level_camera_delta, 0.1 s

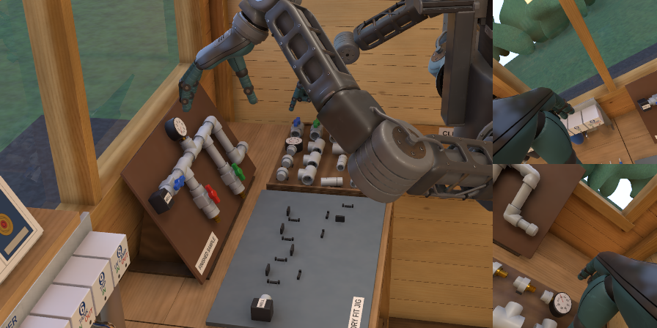R 142 944 2077, 0 100 1, -94 0 33, 72, tips 15 -12 123, 15 105 124, 6 44 75, -10 40 67. L -75 553 1279, 0 100 0, 100 0 0, 96, tips 15 12 123, 21 -106 124, 4 -106 125, -13 -107 122. Base. Camera 1107, -2 47 88, 100 5 0

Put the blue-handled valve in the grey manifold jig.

R500500500500500500499t500500500i501500500m500500500r500500500 L500500500 B489446518
